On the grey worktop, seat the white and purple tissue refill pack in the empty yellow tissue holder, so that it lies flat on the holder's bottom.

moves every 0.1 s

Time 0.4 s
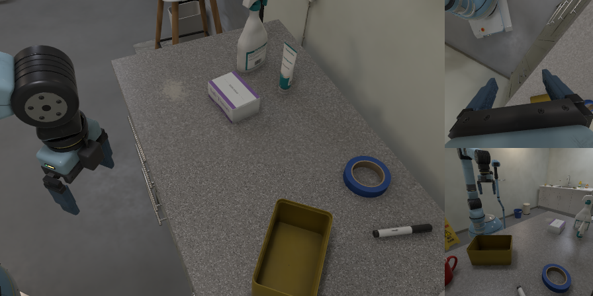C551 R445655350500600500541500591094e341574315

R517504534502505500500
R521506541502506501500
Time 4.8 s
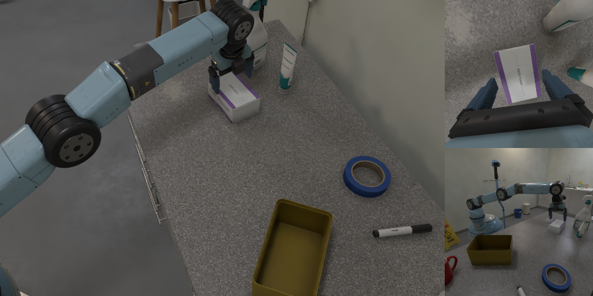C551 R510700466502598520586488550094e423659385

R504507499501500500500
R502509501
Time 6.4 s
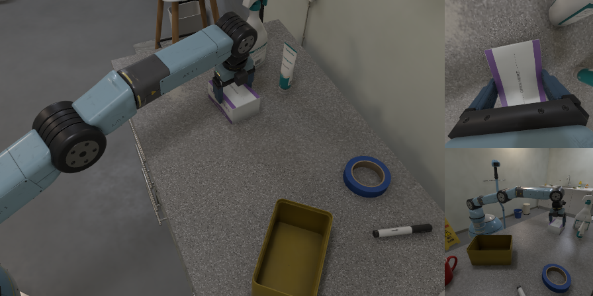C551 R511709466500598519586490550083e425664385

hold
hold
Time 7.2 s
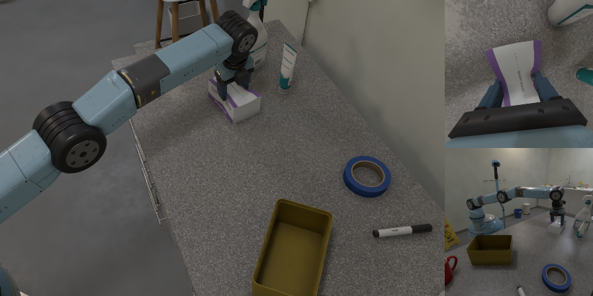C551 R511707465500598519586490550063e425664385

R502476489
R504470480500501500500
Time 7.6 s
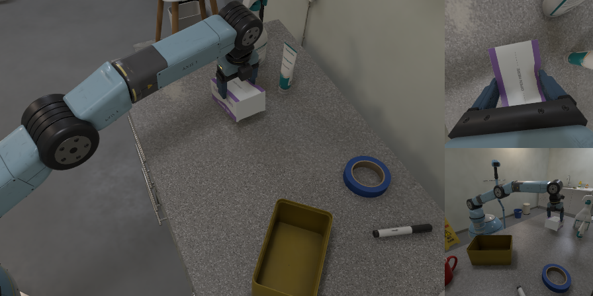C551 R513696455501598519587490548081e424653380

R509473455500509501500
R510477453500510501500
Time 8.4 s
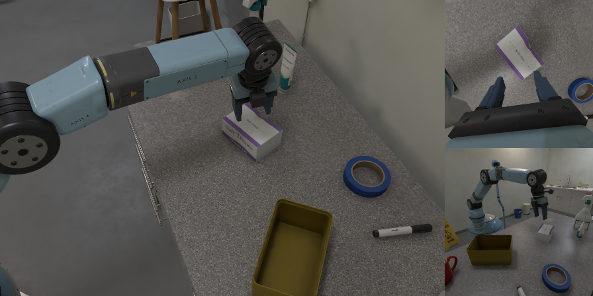C551 R521684421504598519597492523061e421626358

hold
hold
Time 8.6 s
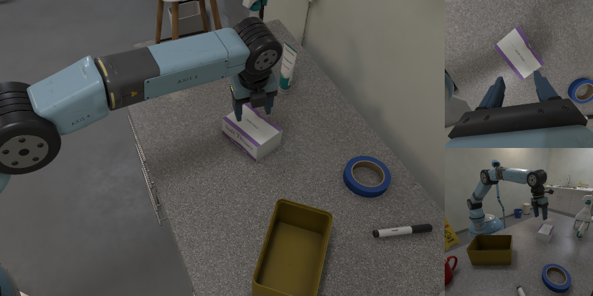C551 R521684421504598518597492523061e421626358

R499501503499497500533
R500504507498494500500
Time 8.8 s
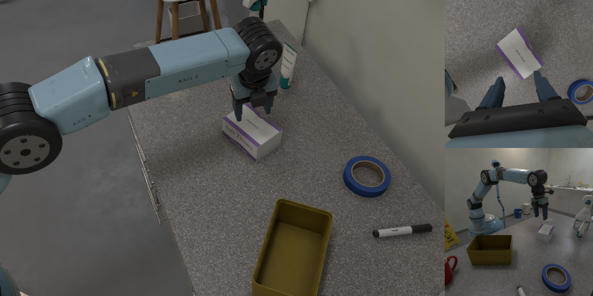C551 R521685421503598518596492526061e421627358

R500509511496491500500
R500512512495489500500
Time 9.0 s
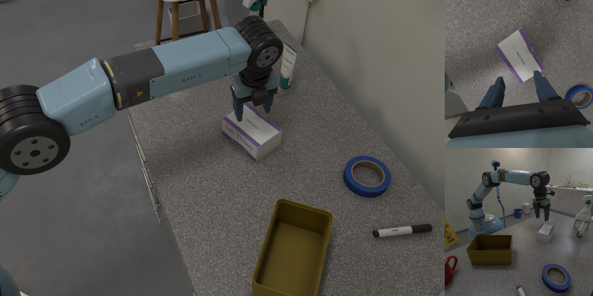C551 R521686423502599516595493531061e422630360

R499515512495487500500
R500516512494486500500
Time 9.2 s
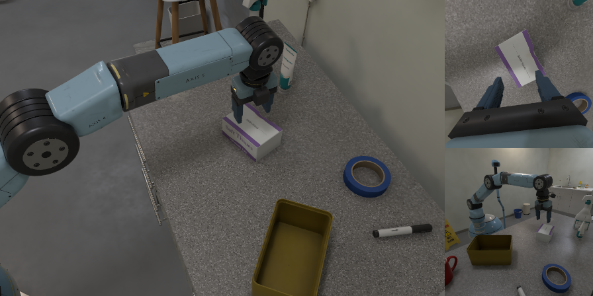C551 R521691426501599511590495543072e424635363

R499517513494486499500
R500518512494486499500
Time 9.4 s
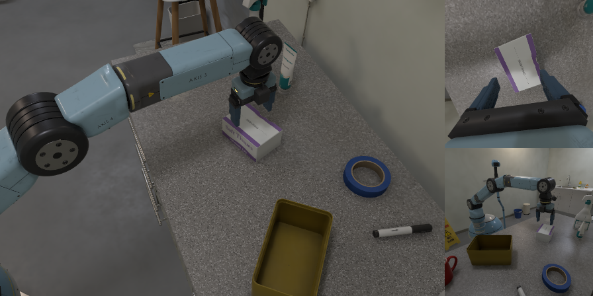C551 R521695429501600506585496552090e426640367

R500515510495487500500
R500515509495489500500
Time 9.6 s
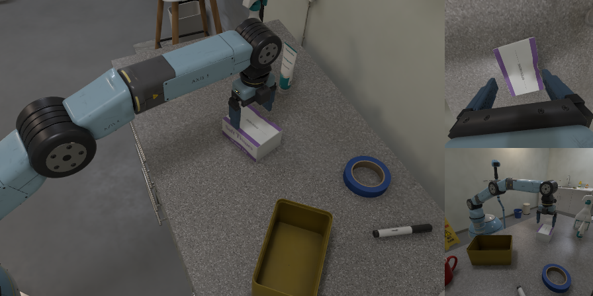C551 R521698431500600503580498560094e427646370

R499510507497492500500
R499507505498495500500
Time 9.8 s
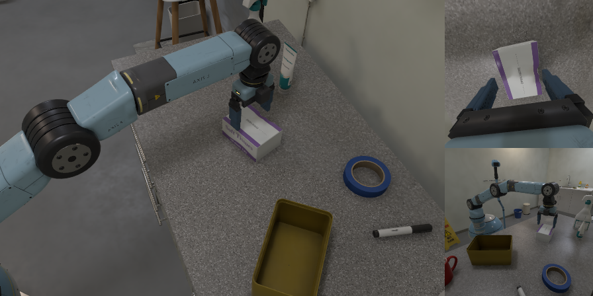C551 R521701433500600501576500564094e428650372

R500505503499497500500
R500503503
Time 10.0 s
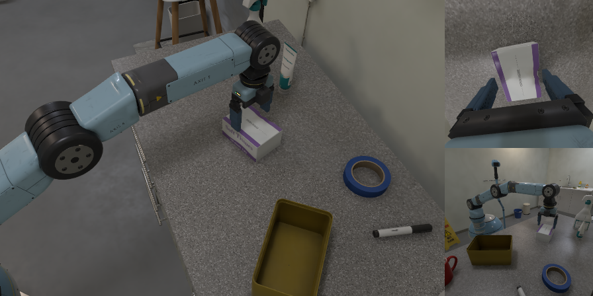C551 R521702433500600500575500566094e428652373

hold
R499499501
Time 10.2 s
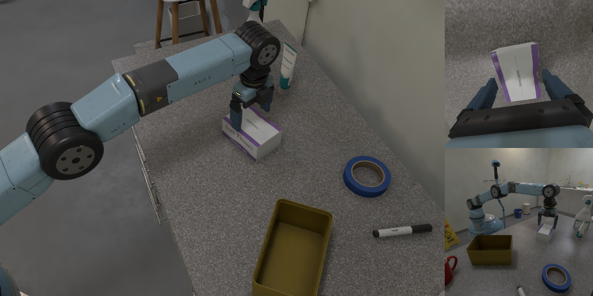C551 R521702433500600500575500566094e428652373

hold
hold
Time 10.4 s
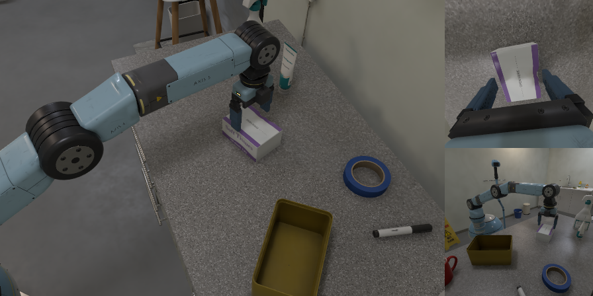C551 R521702433500600500575500566094e428652373

hold
R501501498
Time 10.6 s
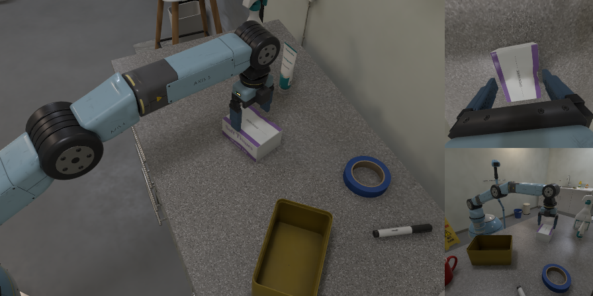C551 R521702433500600500575500566094e428652373

R502503497
R502504497
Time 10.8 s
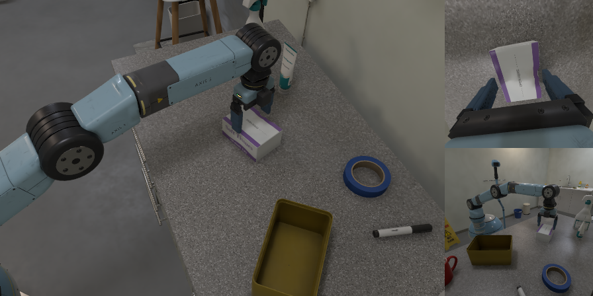C551 R522703433500600500575500566094e429652373

R501504499
R501506499
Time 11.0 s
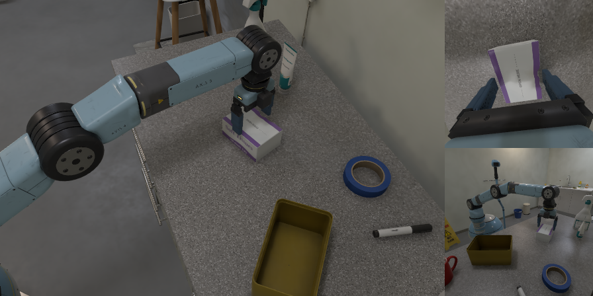C551 R522705432500600500575500566094e429652373

R500508500
R499507500
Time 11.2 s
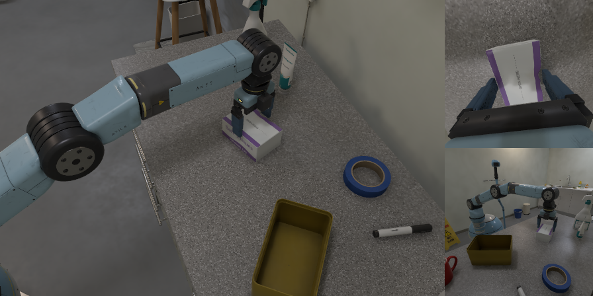C551 R522706432500600500575500566094e429652373

R499506500
R500504500
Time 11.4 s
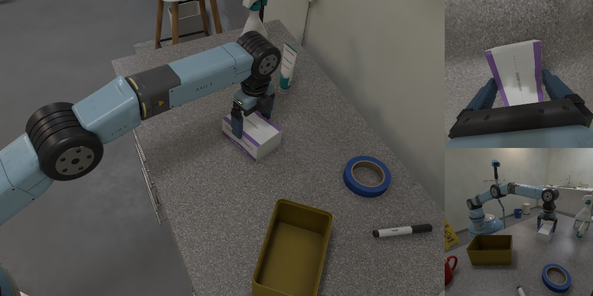C551 R522708432500600500575500566094e429652373

R500502500
R499500500
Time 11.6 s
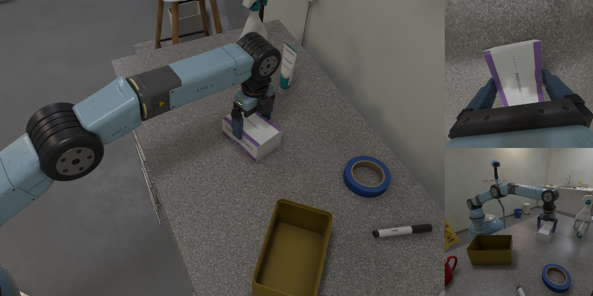C551 R522709432500600500575500566094e429652373

hold
hold
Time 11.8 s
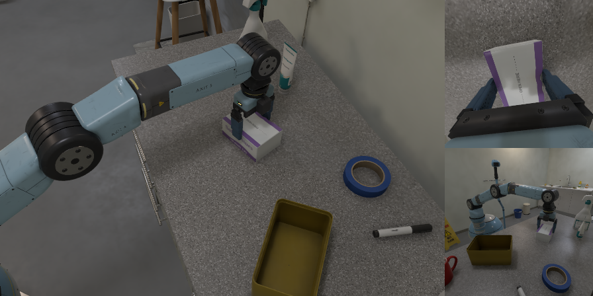C551 R522709432500600500575500566094e429652372

hold
R500498500500500500468
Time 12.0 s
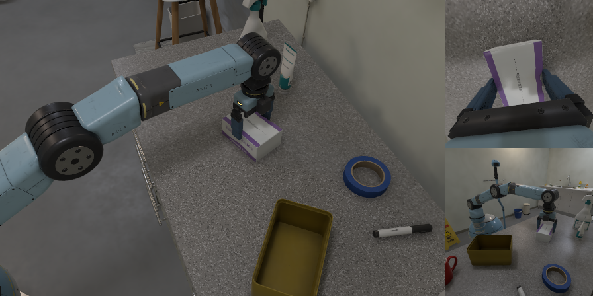C551 R522709432500600500575500566094e429652372

hold
hold
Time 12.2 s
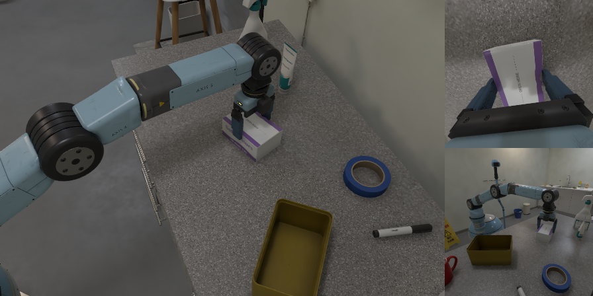C551 R522709432500600500575500566089e429652373

hold
hold
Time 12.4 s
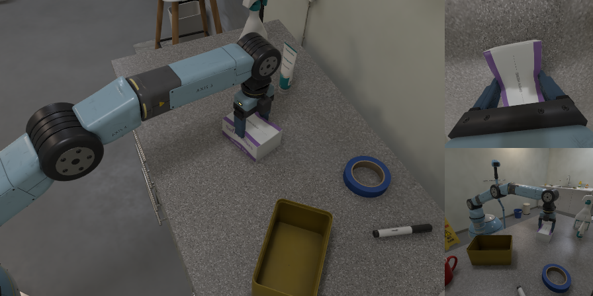C551 R522709432500600500575500566076e429652373

hold
hold
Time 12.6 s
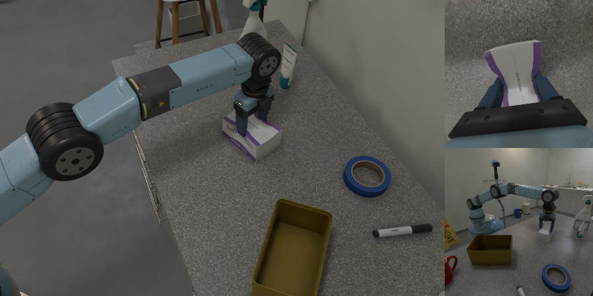C551 R522709432500600500575500566064e429652373

hold
R499495500
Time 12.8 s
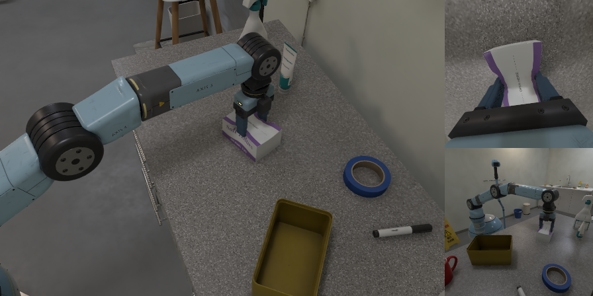C551 R522709432500600500575500566064e429652373

R499489500
R500479497
